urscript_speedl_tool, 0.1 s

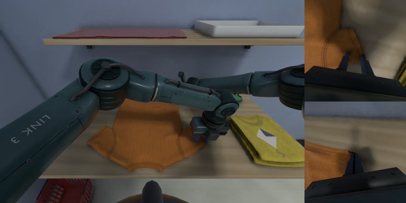R 114 408 573, -28 71 64, 91 -1 41, 3. L 194 410 279, 1 99 12, 100 -1 -1, 32. Base. Head 0 38. Camera 1206, 0 62 79, 100 0 0

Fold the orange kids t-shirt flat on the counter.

speedl(in_tool([0.000, 0.000, 0.000, 0.00, 0.00, 0.00]), a=5) # right
rq_move(247) # right
speedl(in_tool([0.000, 0.000, 0.004, 0.00, 0.00, 0.00]), a=5) # left
rq_move(194) # left
set_base([0.000, 0.000, 0.00])
set_head([0.00, 0.00])
